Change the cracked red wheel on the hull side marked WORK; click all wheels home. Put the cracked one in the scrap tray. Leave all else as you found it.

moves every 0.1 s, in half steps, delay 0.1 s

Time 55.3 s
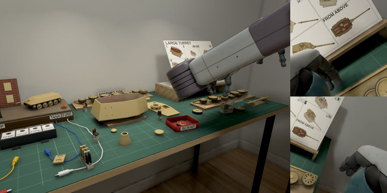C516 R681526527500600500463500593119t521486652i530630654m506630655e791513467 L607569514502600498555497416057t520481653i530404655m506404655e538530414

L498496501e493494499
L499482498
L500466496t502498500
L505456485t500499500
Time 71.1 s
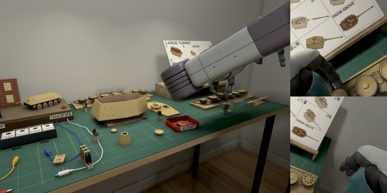C516 R680526528500600500463500593119t521486652i530630654m506630655e791513467 L605565503500600500555500416044t521477653i530414654m506413655e533530407

L500510500
L500510500
hold
hold
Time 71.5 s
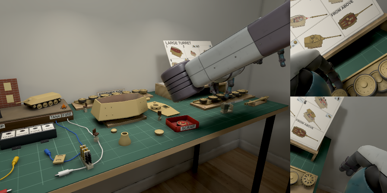C516 R680526528500600500463500593119t521486652i530630654m506630655e791513467 L605567503500600500555500416044t521477653i530414654m506413655e533531407

hold
L500500500t500496500i500502500m500502500
L500502500t501500500i500500501m500501500
Lt500501500i500499500m500499500
hold
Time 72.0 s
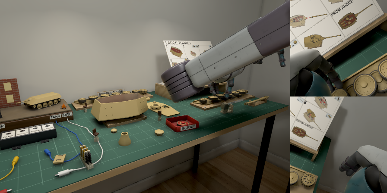C516 R680526528500600500463500593119t521486652i530630654m506630655e791513467 L605567503500600500555500416045t521478654i530413655m505413655e533531407

Lt500501500i500499499m500499500
L500496500t500501500i500498500m500498500
L500486500t500505500i500494500m500495500
L498476501t500504500i500494500m500493500
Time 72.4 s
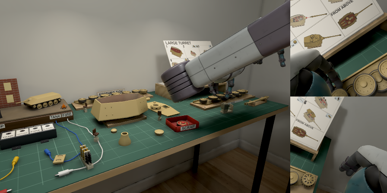C516 R680526528500600500463500593119t521486652i530630654m506630655e791513467 L605567503500600500555500416048t521479654i530411654m505411655e533531407

L493478509t500501500i500495500e493484509
L484484520t500498500
L475494530
L473500533
